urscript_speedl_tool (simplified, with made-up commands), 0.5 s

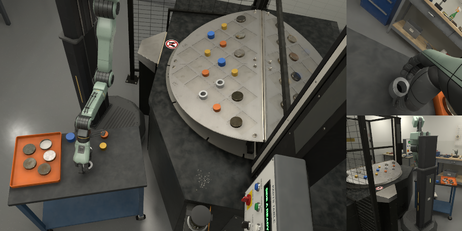R -335 1534 728, 0 100 0, -12 0 -99, 59, tips 20 16 149, 31 95 150, 8 94 150, -13 48 80. Base. Camera 2292, 8 81 58, 100 -9 0

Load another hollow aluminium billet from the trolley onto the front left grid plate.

speedl(in_tool([-0.001, 0.000, 0.023, 0.00, 0.00, 0.00]), a=5)
rq_move(152)
set_thumb([0.000, 0.001, 0.000])
set_index([0.000, -0.018, 0.000])
set_middle([0.002, -0.009, 0.000])
set_ring([0.000, 0.000, 0.000])
set_base([0.000, 0.000, 0.000])
